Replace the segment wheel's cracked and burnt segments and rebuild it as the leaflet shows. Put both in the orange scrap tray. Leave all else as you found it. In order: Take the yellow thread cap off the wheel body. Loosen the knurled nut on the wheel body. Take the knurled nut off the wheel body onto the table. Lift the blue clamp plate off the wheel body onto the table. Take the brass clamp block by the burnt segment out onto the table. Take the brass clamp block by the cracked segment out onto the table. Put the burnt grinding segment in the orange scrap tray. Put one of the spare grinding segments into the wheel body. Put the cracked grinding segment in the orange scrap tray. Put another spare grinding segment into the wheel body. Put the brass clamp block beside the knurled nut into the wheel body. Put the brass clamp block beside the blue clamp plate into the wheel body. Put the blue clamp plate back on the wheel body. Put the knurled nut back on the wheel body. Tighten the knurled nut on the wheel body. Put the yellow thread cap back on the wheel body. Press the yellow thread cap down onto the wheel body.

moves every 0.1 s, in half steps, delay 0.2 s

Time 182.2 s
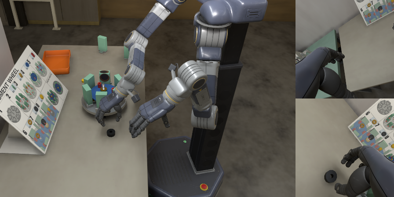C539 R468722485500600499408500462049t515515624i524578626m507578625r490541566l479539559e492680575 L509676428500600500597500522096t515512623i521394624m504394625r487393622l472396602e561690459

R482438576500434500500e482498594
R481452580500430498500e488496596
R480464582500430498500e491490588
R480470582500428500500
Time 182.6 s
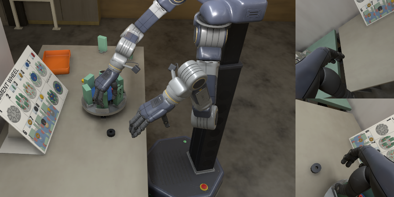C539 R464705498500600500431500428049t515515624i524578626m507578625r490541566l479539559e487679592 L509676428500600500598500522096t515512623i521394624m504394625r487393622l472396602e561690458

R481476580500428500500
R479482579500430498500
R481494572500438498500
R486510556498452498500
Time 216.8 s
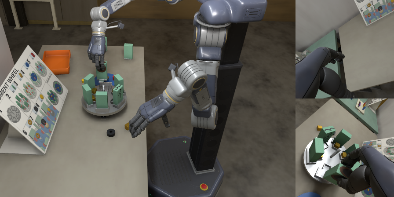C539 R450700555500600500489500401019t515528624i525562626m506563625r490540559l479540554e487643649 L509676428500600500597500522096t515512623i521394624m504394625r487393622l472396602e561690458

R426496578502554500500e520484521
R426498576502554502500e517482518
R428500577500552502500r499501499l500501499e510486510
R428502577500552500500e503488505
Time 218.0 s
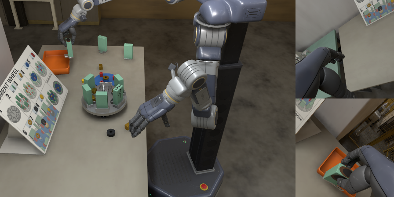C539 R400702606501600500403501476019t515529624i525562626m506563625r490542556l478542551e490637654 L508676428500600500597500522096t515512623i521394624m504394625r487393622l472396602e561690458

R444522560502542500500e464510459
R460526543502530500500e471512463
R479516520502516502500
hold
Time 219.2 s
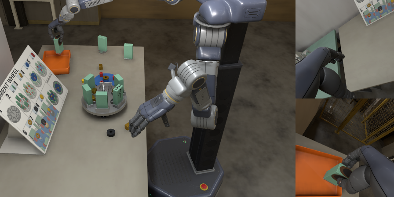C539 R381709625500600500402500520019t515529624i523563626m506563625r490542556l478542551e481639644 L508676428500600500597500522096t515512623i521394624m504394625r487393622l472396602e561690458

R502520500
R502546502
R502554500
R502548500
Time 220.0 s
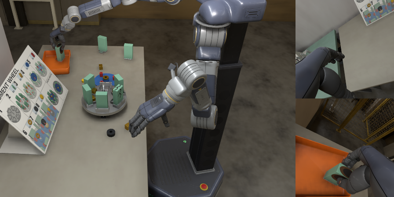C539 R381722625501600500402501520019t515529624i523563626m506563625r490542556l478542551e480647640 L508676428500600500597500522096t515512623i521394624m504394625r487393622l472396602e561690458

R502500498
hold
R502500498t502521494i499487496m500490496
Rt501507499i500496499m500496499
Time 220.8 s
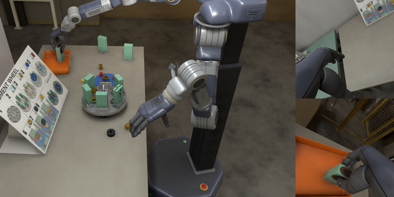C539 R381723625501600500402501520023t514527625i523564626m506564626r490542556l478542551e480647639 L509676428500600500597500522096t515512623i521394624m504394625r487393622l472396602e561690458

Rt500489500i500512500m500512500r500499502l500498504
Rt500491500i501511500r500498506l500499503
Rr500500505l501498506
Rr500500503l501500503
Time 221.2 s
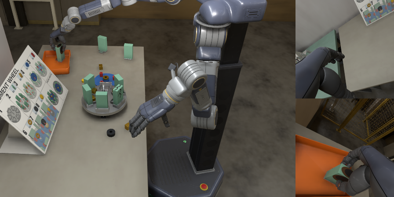C539 R381723625501600500402501520039t515520625i523573626m506573626r490542558l478540553e480647639 L509676428500600500597500522096t515512623i521394624m504394625r487393622l472396602e561690458

Ri500500499r500500502l500500503
Rr500500502l500500502
Rr500500502
Rr500500502l501500501
R502494500l501500501
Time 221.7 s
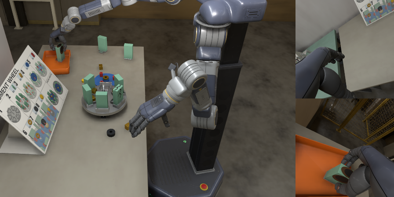C539 R381723625501600500402501520047t515516625i523577625m506578626r490541564l478540558e480647639 L509676428500600500597500522096t515512623i521394624m504394625r487393622l472396602e561690458

R502476500e499480506
R506458501r500499501
R517448508500492500500
R532446515500480500500
R555456530500464500500
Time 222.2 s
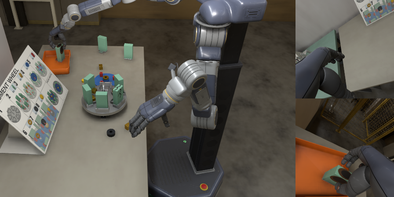C539 R382718625501600500402501520047t515516625i523577625m506578626r490541565l479540559e480644641 L508676428500600500597500522096t515512623i521394624m504394625r487393622l472396602e561690458

R579474543500450500500
R588484549498442500500
R590488550498440498500e581520544
R590492548500438498500e573520532
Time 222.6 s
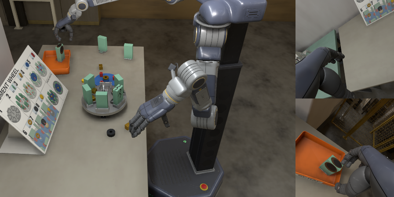C539 R393709631500600501400500495047t515516625i523577625m506578626r490540566l479540559e493642654 L509676428500600500597500522096t515512623i521394624m504394625r487393622l472396602e561690458

R590496546500438500500e567524523
R590498546498438500500e556524514
R592500548498438500500e543516509
R592506548498438500500e531510507
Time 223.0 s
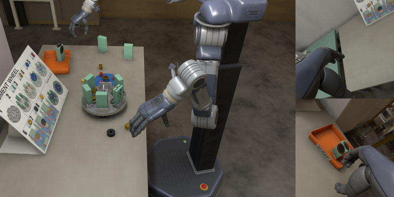C539 R412707642500600502413501450047t515516625i523577625m506578626r490540566l479540559e510647663 L509676429500600500597500522096t515512623i521394624m504394625r487393622l472396602e561690458

R588512548498442498500e522504505
R570522537498454498500
R550528525498468498500
R526520512500482498500
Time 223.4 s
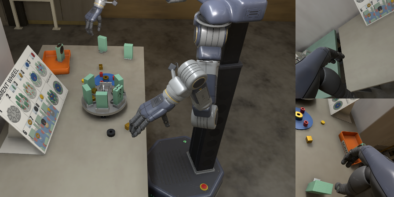C539 R432708653499600501444500417047t515516625i523577625m506578626r490540566l479540559e519649665 L509676429500600500597500522096t515512623i521394624m504394625r487393622l472396602e561690458

hold
hold
R504498499
hold
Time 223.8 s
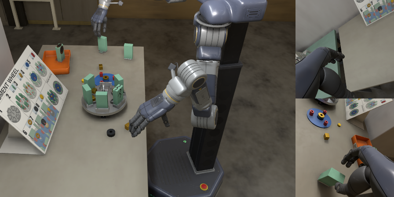C539 R438713657500600501458500409047t515516625i523577625m506578626r490540566l479540559e519651664 L508676429500600500597500522096t515512623i521394624m504394625r487393622l472396602e561690458

R502504500
R504526501498500500500
R505548503
R504550501
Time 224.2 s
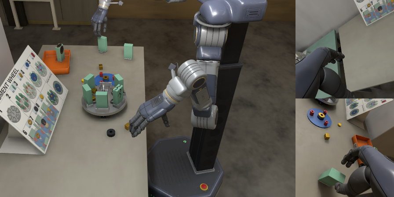C539 R438713657500600501458501409047t515516625i523577625m506578626r490540566l479540559e519651664 L509676428500600500597500522096t515512623i521394624m504394625r487393622l472396602e561690458

R502538500
R502520498
hold
hold
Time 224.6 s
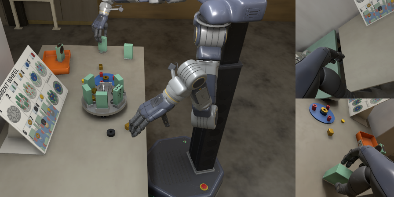C539 R439723657501600500458500409047t515516625i523577625m506578626r490540566l479540559e518656662 L508676429500600500597500522096t515512623i521394624m504394625r487393622l472396602e561690458

hold
R502498500t500505500i501496500m501495500
hold
Rt500505500i500496500m500494500
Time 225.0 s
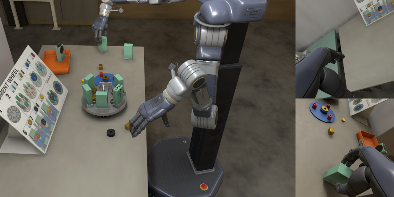C539 R439724657500600500458500409046t515516625i523577625m506578626r490540566l479540559e518656661 L509676428500600500597500522096t515512623i521394624m504394625r487393622l472396602e561690458

Rt500505500i500495500m500494500
Rt500504500m500494500
Rt500505500i500496500m500494500
Rt500505500i500496500m500494500
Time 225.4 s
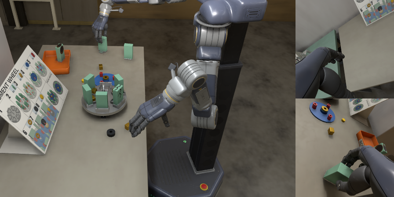C539 R439724657500600500458500409033t515523625i524571625m506569626r490540566l479540559e518656661 L508676429500600500597500522096t515512623i521394624m504394625r487393622l472396602e561690458

Rt500505500i500496501m500494500
Rt500505499i500496500m500500499
Rt500500499i500494500
Ri500493500
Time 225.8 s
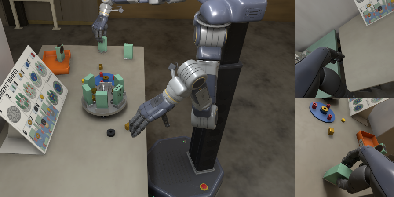C539 R439724657500600500458500409023t515527625i524566626m507564626r490540566l479540559e518656661 L509676428500600500597500522096t515512623i521394624m504394625r487393622l472396602e561690458

Rt501507499i499496499m500495499
Rt502520495i498493497m499490497r500500498l500500498
Rt503529490i498489495m499487495r500500497
R502496500t503529489i498487495m499486494l501500497e497492503
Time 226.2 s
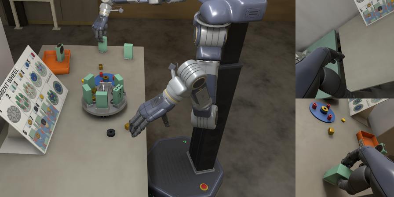C539 R439724657500600500458500409022t515527624i524563626m507564625r490540566l479540559e518656661 L509676428500600500597500522096t515512623i521394624m504394625r487393622l472396602e561690458

R502480498i498486495r500500497e500484508
R503460495500498500500r500500497l501501498
R505448475500496500500l500500498
R507446448498494498500r500501497l500500498
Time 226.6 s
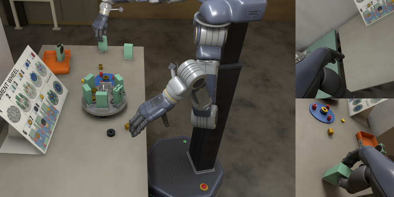C539 R439721657501600500458500409019t515529624i524564625m506564625r490540562l479540556e518655662 L508676429500600500597500522096t515512623i521394624m504394625r487393622l472396602e561690458

R511452422498492498500
R514462405498488498500r500501497l500501498e509492506
R516470399497488495500e501492504
R514472399497488495500e492496500
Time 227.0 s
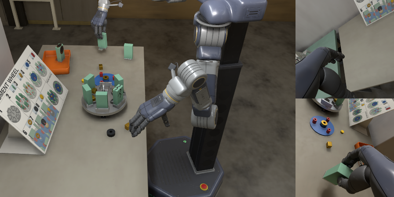C539 R441711644502600499463500407019t515530624i524564625m506564625r490541559l479540553e521652664 L509676429500600500597500522096t515512623i521394624m504394625r487393622l472396602e561690458

R514472397499488496500t502527490m500485494r500501499l500501499e484496497
R516474397499488496500e478496495
R516476397497488497500e471496494
R516476397497488497500r500501499l500500499e465498490
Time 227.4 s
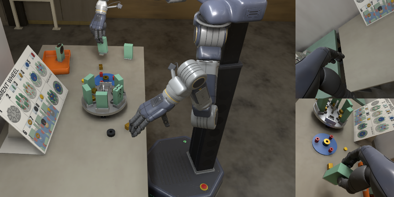C539 R444705621506600499472501404019t515529624i524564625m507564625r490542557l478541552e520651664 L508676429500600500597500522096t515512623i521394624m504394625r487393622l472396602e561690458

R514478397499486496500e456496486
R514480397499486496500e448494483
R516480397499488496500e445496478
R516480397499488496500e442496473
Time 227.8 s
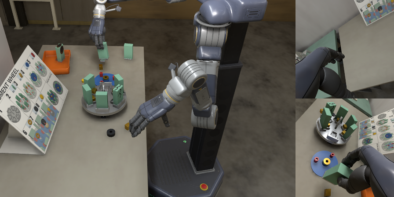C539 R447701598509600499482500402019t515529624i524563625m507564625r490543556l478542551e512650662 L509676428500600500597500522096t515512623i521394624m504394625r487393622l472396602e561690458

R514480397499488496500e437494468
R514482397498488498500e435494461
R514486397498488498500e434494455
R516488397499488496500e434496447
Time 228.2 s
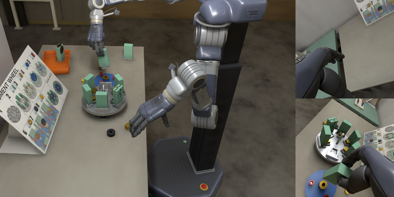C539 R450697575513599500492501400019t515529624i524563625m507564625r490543556l478542551e499649656 L508676428500600500597500522096t515512623i521394624m504394625r487393622l472396602e561690458

R514496405499488496500e440500444
R513506419498490498500e452504447
R509520451e475512464
R504532482498498500500e494516482
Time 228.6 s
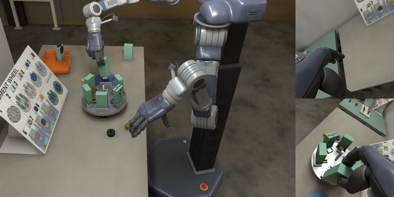C539 R453696553516599501501501400019t515529624i524563625m507564625r490543556l478542551e485648645 L508676428500600500597500522096t515512623i521394624m504394625r487393622l472396602e561690458

R502522498
hold
hold
hold
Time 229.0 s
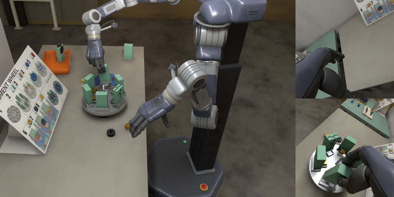C539 R454702548516599500503500400019t515529624i524563625m507564625r490543556l478542551e482650640 L509676428500600500597500522096t515512623i521394624m504394625r487393622l472396602e561690459

hold
Ri498487496m498484493
R502498502
R501496504
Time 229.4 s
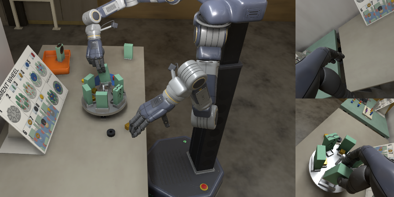C539 R454702548516599500503500400019t515529624i524563625m507564625r490543556l478542551e482650640 L509676428500600500597500522096t515512623i521394624m504394625r487393622l472396602e561690459

hold
hold
hold
R502506500
R504516501
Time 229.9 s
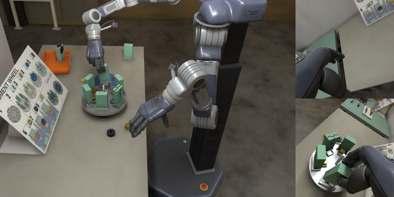C539 R453701548516599500503500400019t515529624i523564626m505563625r490543556l478542551e482650640 L509676428500600500597500522096t515512623i521394624m504394625r487393622l472396602e561690458

R504518501500498500500
R502516500500498502500
R501510504
R500504508
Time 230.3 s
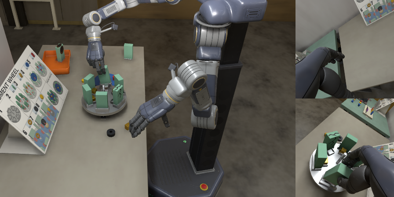C539 R454704548516599500503500400019t515529624i523564626m505563625r490543556l478542551e482652640 L509676428500600500597500522096t515512623i521394624m504394625r487393622l472396602e561690458

R503504507
R501504504
R500502502
R496500501
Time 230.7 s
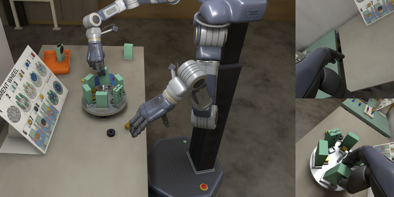C539 R453707549515599500504499400019t515529624i523564626m505563625r490543556l478542551e483653640 L509676428500600500597500522096t515512623i521394624m504394625r487393622l472396602e561690458

R496498501
R498498502
R506498501500500508500
R514498503501500516500
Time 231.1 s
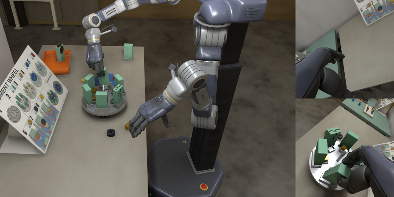C539 R452707549516599500504499400019t515529624i523564626m505563625r490543556l478542551e483654639 L509676428500600500597500522096t515512623i521394624m504394625r487393622l472396602e561690458

R518500504500500520500
R518500502500500520500e514496519
R516502501499500514500t501527490m500484492e509494514
R510506502500500508500
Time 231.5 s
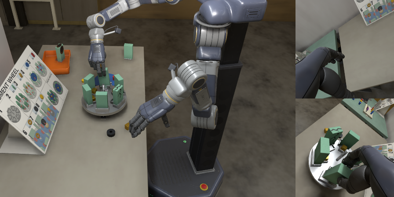C539 R454708549505600500504500400019t515529624i523564626m505563625r490543556l478542551e486654642 L509676428500600500597500522096t515512623i521394624m504394625r487393622l472396602e561690458

R504508501500500502500
R502508500501500496500
R502508500
R504508501
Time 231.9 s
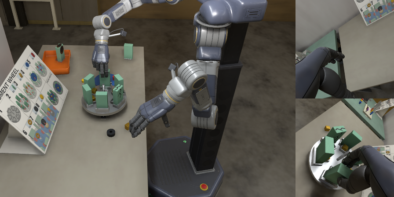C539 R456709549499600499504499400019t515529624i523563626m506563625r490543556l478542551e488654644 L509676428500600500597500522096t515512623i521394624m504394625r487393622l472396602e561690458

R504504501
R502500500
hold
hold
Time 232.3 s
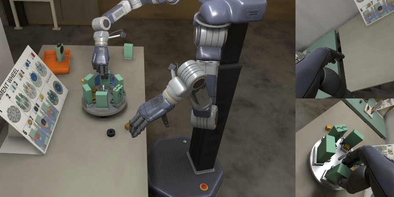C539 R456711549500600500504500400019t515529624i523563626m506563625r490543556l478542551e487655644 L509676428500600500597500522096t515512623i521394624m504394625r487393622l472396602e561690458

R502500502t500514496i499493498m500492497
Rt500501500i500499500m500499500
Rt500499500i500502500m500501500
Rt500498500i500503500m500503500
Rt500497500i500504500m500504500
Rt500493500i500508500m500508500r500499502l500499501
Rt500490500i500511500m500513500r500497503l501498505
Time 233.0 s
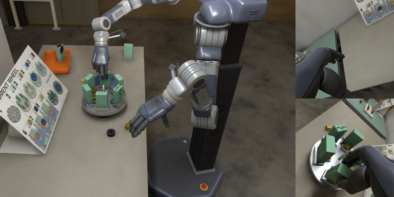C539 R456711549500600500504500400025t515527624i523566626m506566625r490543556l478542551e487655644 L509676428500600500597500522096t515512623i521394624m504394625r487393622l472396602e561690458

Ri500508500m500509500r500498506l501499504
Rm500504500r500499504l501498504
Rr500500503l500499504
Rr500500502l500499504
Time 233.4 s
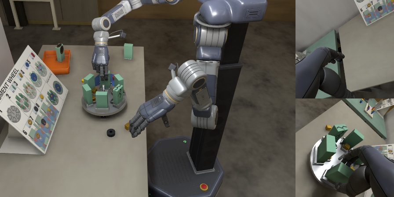C539 R456712549500600500504500400045t515517625i524577626m507578625r490540561l478540555e487655644 L509676428500600500597500522096t515512623i521394624m504394625r487393622l472396602e561690458

Rr500500502
Rr500500502
Rr500500502
R502488500r500500502
R502466500
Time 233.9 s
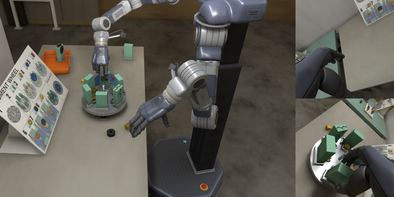C539 R456711549500600500504500400047t515516624i524577626m507578625r490540564l478539559e487655644 L509676428500600500597500522096t515512623i521394624m504394625r487393622l472396602e561690458

R505448495500492500500
R514440483500482500500
R524446464500464500500e460474469
R534462446500446500500e445478441
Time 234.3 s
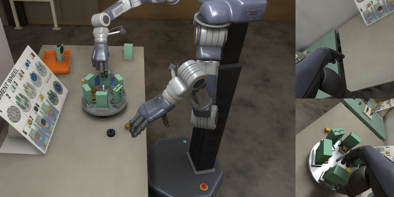C539 R456705549500600500506500400047t515516624i524577626m506578625r490540566l478539559e486652644 L509676428500600500597500522096t515512623i521394624m504394625r487393622l472396602e561690458

R541476435500436500500e441484422
R543484432500432500500e444488408
R543492432500430500500e450492397
R543500432500432500500e458494389
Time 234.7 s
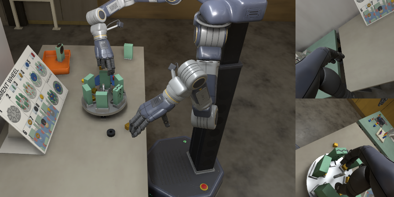C539 R463696538500600500543500410047t515516624i524577626m507578625r490540566l478539559e475647632 L509676428500600500597500522096t515512623i521394624m504394625r487393622l472396602e561690458

R539510441500442500500e472498400
R530524457500456500500e486504421
R520526476500472500500
R510514494500488500500
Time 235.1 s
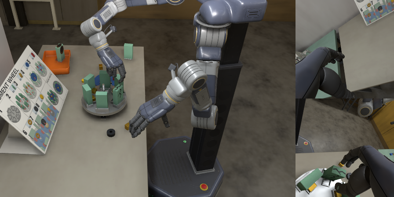C539 R472696523500600500581500442047t515516624i524577626m506578625r490540566l478539559e466646609 L509676428500600500597500522096t515512623i521394624m504394625r487393622l472396602e561690458

hold
hold
hold
Re504516499
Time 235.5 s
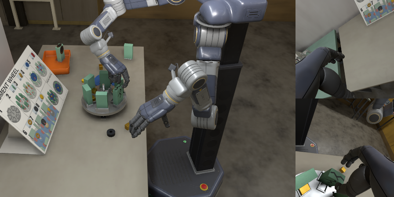C539 R474700519500600501588500453047t515516624i524577626m506578625r490540566l478539559e466647603 L509676428500600500597500522096t515512623i521394624m504394625r487393622l472396602e561690458

Re513540495
R502498500e523558489
Re528562484
Re529560480
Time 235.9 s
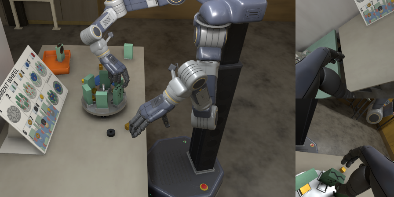C539 R474700519500600500588500453047t515516624i524577626m506578625r490540566l478539559e467651602 L509676428500600500597500522096t515512623i521394624m504394625r487393622l472396602e561690458

Re530556476
Re532552474
Re533546470
Re533542468
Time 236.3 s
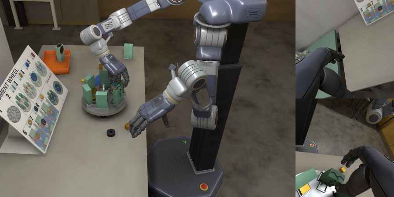C539 R474700519500600500588500453047t515516624i524577626m506578625r490540566l478539559e474664598 L509676428500600500597500522096t515512623i521394624m504394625r487393622l472396602e561690458

Re534538466
Re534534464
Re534530464
Re532526464
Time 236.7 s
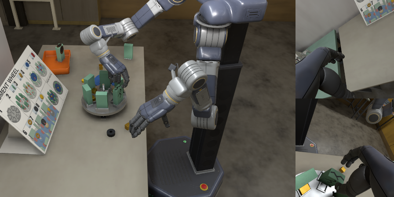C539 R474700519500600500588500453047t515516624i524577626m506578625r490540566l478539559e481674592 L509676428500600500597500522096t515512623i521394624m504394625r487393622l472396602e561690458

R502500502e528520467
Re516510481
hold
hold
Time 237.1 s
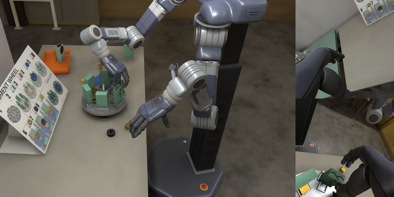C539 R474700519500600500588500453047t515516624i524577626m506578625r490540566l478539559e489680584 L509676428500600500597500522096t515512623i521394624m504394625r487393622l472396602e561690458

R499526504e497500516
R497550503e494500527
R499552504e495500525
R502540502e501502516
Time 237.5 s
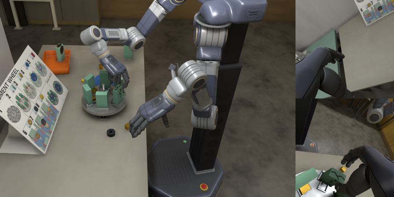C539 R474702519500600500588500453047t515516624i524577626m506578625r490540566l478539559e489681585 L509676428500600500597500522096t515512623i521394624m504394625r487393622l472396602e561690458

R502522502
hold
hold
hold
